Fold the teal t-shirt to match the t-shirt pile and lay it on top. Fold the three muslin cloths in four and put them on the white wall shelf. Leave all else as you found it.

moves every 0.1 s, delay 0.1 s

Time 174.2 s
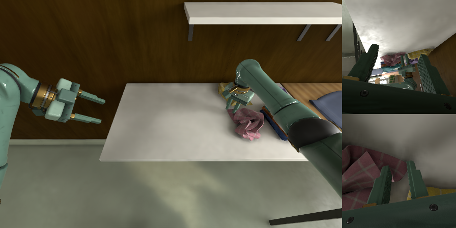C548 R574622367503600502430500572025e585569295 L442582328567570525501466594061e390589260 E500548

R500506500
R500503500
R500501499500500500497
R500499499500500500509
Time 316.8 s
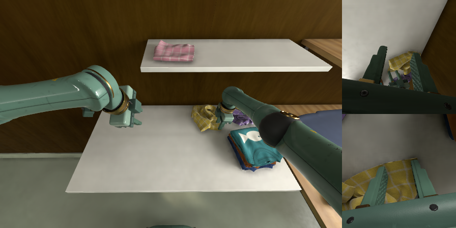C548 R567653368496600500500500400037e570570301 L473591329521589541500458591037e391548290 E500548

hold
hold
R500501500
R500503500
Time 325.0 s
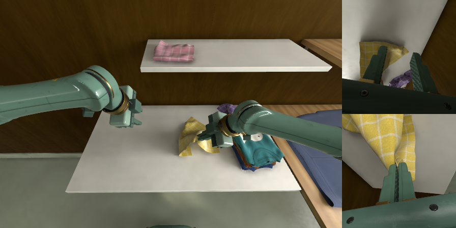C548 R528612323452584525500529404002e619565275 L473591329521589541500458591037e391549290 E500548

R493469497503498506500
R494469498503499506500
R495474499503499505500
R497481500502499503500
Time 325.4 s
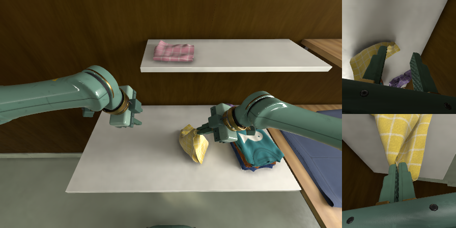C548 R525599322444578528499533406002e621561275 L473591329521589541500458591037e391549290 E500548

R499490500
hold
hold
hold
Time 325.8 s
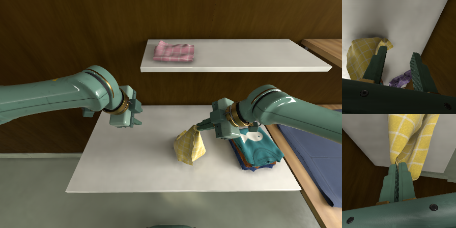C548 R524596322443577528500534406002e621560275 L473591329521589541500458591037e391549290 E500548

hold
hold
hold
hold
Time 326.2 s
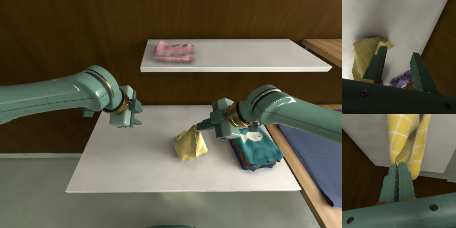C548 R524596322443577528500534406002e621560275 L473591329521589541500458591037e391549290 E500548

hold
hold
hold
hold
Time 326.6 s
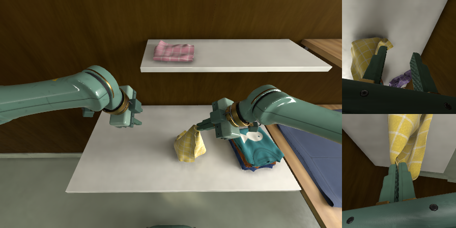C548 R524596322443577528500534406002e621560275 L473591329521589541500458591037e391549290 E500548

hold
hold
hold
hold
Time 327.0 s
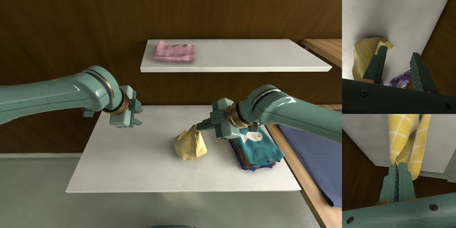C548 R524596322443577528500534406002e621560275 L473591329521589541500458591037e391549290 E500548

hold
hold
hold
hold
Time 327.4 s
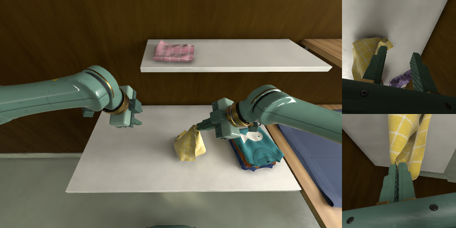C548 R524596322443577528500534406002e621560275 L473591329521589541500458591037e391549290 E500548

hold
hold
hold
hold
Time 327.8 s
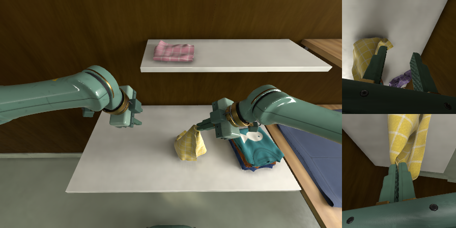C548 R524596322443577528500534406002e621560275 L473591329521589541500458591037e391549290 E500548

hold
hold
hold
hold
hold
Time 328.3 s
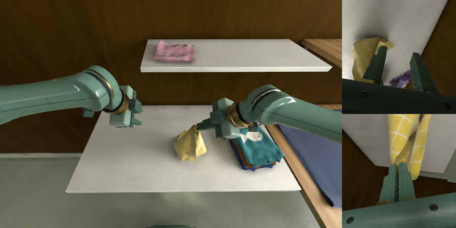C548 R524596322443577528500534406002e621560275 L473591329521589541500458591037e391549290 E500548

L501500499
R500501500 L503502497499497499500
R500502501 L506505494497494498500
R500503503501500501500 L509509491495490497500
R499503504 L512512488494488496500
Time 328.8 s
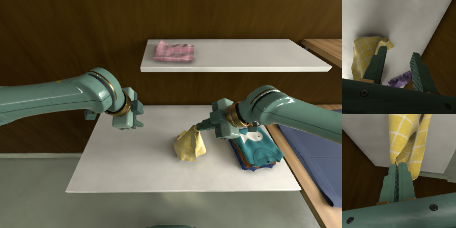C548 R524597323443577528500534406002e621561275 L475593327520590539492461592037e393549292 E500548

R499504504501500500500 L514513487493486495500
R500504504 L514513487493486495500
R500504504501500500500 L514513488493486495500
R500504504 L515514488493486495500
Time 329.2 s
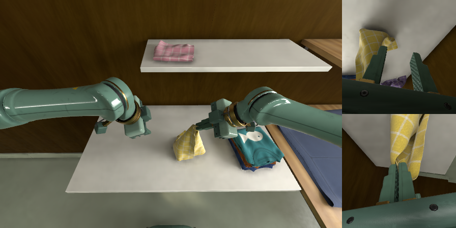C548 R524598325443577529500535406002e620562275 L481599322519592534471472592037e399551295 E500548

R499504504501500500500 L515514489493486495500
R499505505501500500500 L515514489493486495500
R499505505 L515514489493486494500
R500505505501500500500 L515513490494486494500
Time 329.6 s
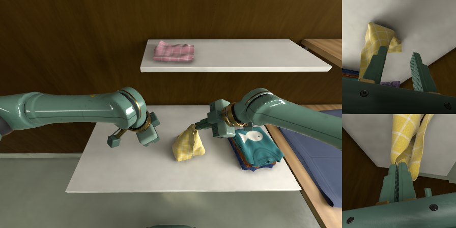C548 R524601327442576530500536407002e619563276 L487605317519594528451484586037e404555298 E500548

R500504505 L516513490494486495500
R500505505501500500500 L516514490493487495500
R500505505501500500500 L516514491493487495500
R500505505 L516514492494486496500
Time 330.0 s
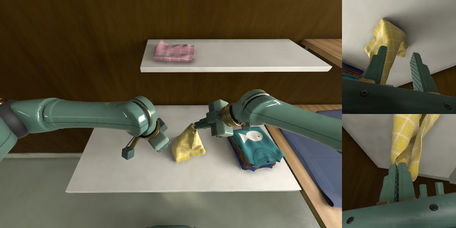C548 R524603329442576530500537407002e618564276 L494610314521595523434496575037e410559299 E500548

R500505505501500500500 L516514492496485498500
R500505505 L517514492498484499500
R499505506502500500500 L517514492498484500500
R499506506 L517514492498484501500
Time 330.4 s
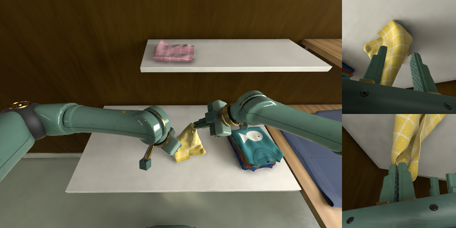C548 R524605332442575531500538408002e617566276 L501617311517596523419501558037e419562301 E500548

R500506506 L517515493498484501500
R500506506501500500500 L518515493499484501500
R500506506502500500500 L518514493499484501500
R500506506 L518514494498484500500
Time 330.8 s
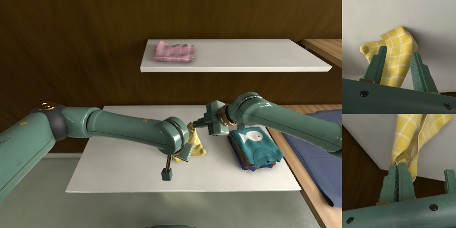C548 R524608335442575533500540408002e616567277 L508623308510597524407500538037e431565303 E500548

R500506507 L518515494498484500500
R499506507501500500500 L518515494498484501500
R499506507502500500500 L518515494498484501500
R500506507 L518514495499484500500
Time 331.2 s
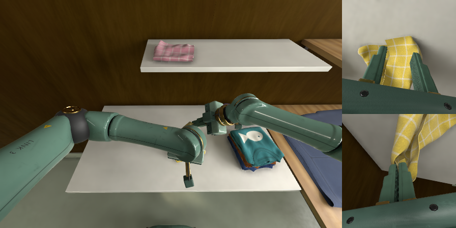C548 R523611338442574534500541409002e615569277 L516630306503598522401500515037e442568302 E500548

R500505505 L515511496499487500500
R500503504 L511508497499491500500
R500501502501500500500 L506504498
L502501499500498500500
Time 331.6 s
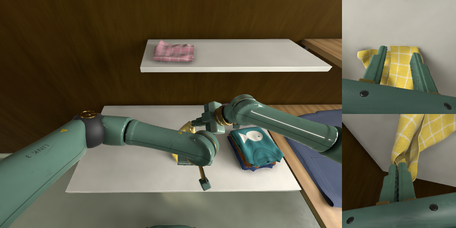C548 R523612340442574534500542409002e614570278 L520633304500598521400500501037e449570301 E500548

hold
hold
hold
R501502501500500501500 L498504504500499500500
R501503504499500502500 L497509508500498500500
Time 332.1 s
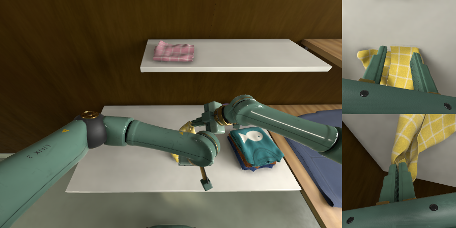C548 R523613340442574534500542409002e614570278 L520634305500598521400500499037e449570301 E500548

R502505506498499503500 L495515513499496500500
R503506507498498504500 L494517516499494499500
R504507507498498505500 L494518517499493499500
R503506507498498505500 L494516514500493500500
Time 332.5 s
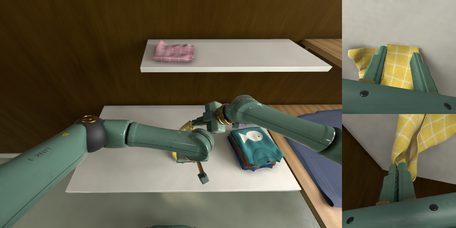C548 R525615342437571531500539408002e614571277 L518641311499598519400500492037e448574299 E500548

R503506507498498505500 L495515512500494500500
R503506506498499504500 L496514510500495500500
R502505505498499504500 L497512508499497500500
R502504505498499504500e498500502 L498510506499498499500
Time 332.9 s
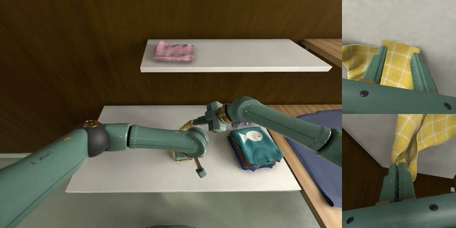C548 R526618345432568527499536407002e612573277 L517647316497598518401500485037e448576298 E500548

R502504504498499503500 L499508505499498499500
L499506503
R501501500499500501500
hold
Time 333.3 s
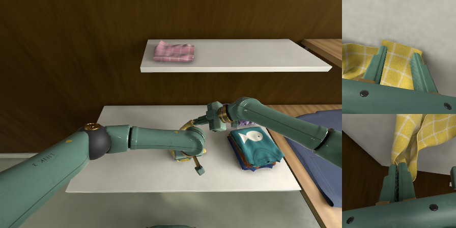C548 R526619346430566525499534406002e612573278 L516650317497599517401500483037e449578297 E500548

hold
hold
L500502501
L500504501499501500500
L500505501498502500500
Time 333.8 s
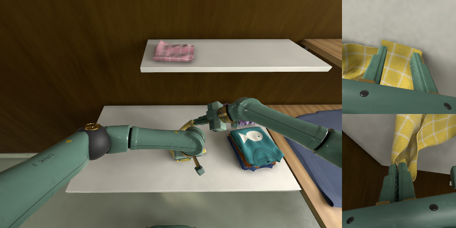C548 R526619346429566525499534406002e612573278 L516650318497599517401500483037e449578297 E500548

L500504501498502500500
L500504501498502500500
L500504501
L500503501
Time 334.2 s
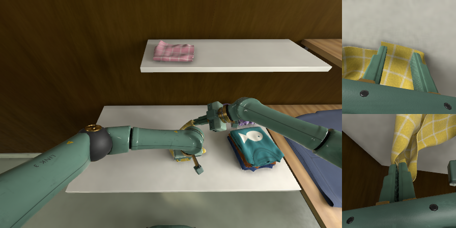C548 R526619346429566525499534406002e612573278 L516652318498599514401500486037e449579296 E500548

hold
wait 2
L499500499
L499502500
L500504500
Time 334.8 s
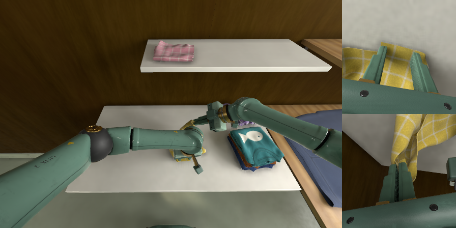C548 R526619346429566525499534406002e612573278 L516653318498599514401500486037e449579296 E500548

L500504500
L500505500
L500504500
L500503499
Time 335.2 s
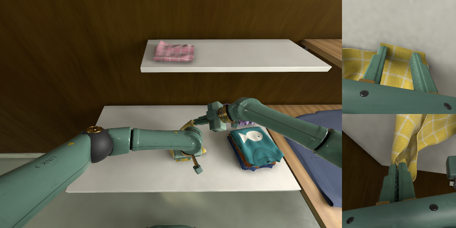C548 R526619347430566525499534406002e612573278 L517654319498599514401500486037e450580296 E500548

hold
R500500500
hold
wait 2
L500502499500501500496
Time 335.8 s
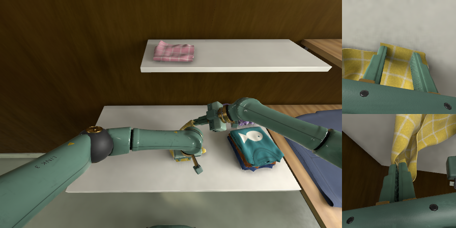C548 R526619347430566525499534406002e612573278 L517654319498599514401500486037e450579296 E500548

hold
L499503500
hold
L499502500500500500496
hold
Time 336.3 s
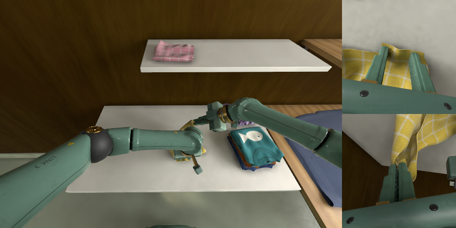C548 R526619347429566525499534406002e612573278 L517654319498599514401500487029e449580296 E500548

L499503500
hold
L499503500500500501496
hold
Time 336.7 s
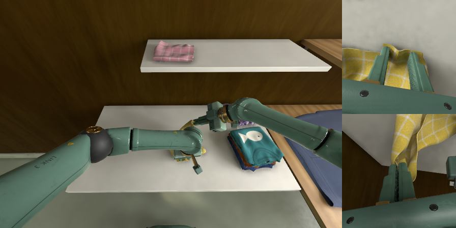C548 R526619347429566525499534406002e612573278 L517654319498599514401500487026e450580296 E500548

hold
hold
L499502499500500500496
hold
L499503500
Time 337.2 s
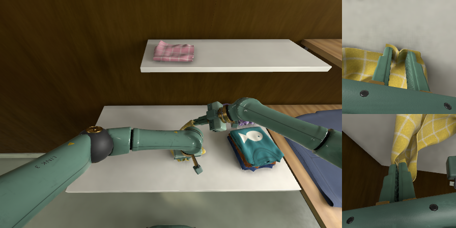C548 R526619346429566525499534406002e612573278 L517654319498599514401500487022e449579296 E500548

hold
L499503500500500500496
hold
hold
